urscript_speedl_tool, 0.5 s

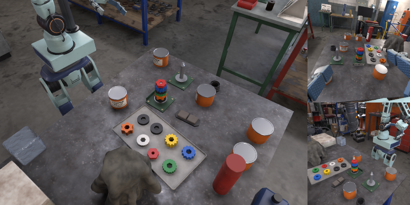R -195 530 1032, 64 29 -72, -60 -39 -69, 138. Base. Camera 851, 0 76 65, 100 1 0

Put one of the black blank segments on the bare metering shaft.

speedl(in_tool([0.000, 0.000, 0.000, 0.00, 0.00, 0.00]), a=5)
rq_move(0)
set_base([0.078, 0.041, 0.000])
